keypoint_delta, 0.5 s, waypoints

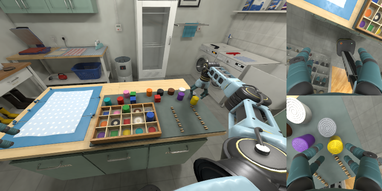R 409 478 551, -1 100 0, 92 1 -40, 52, tips 19 -34 131, 19 34 131, -19 34 131, -19 -34 131. L -403 242 83, 0 100 0, 89 0 45, 112, tips 19 66 131, 19 -66 131, -19 -66 131, -19 66 131. Base. Head -26 41. Camera 581, 0 66 75, 100 0 0

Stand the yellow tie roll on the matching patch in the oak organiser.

R502533499499501503507500500i500501500m500500500r500500500 L500500500500500500500500500 B500500500
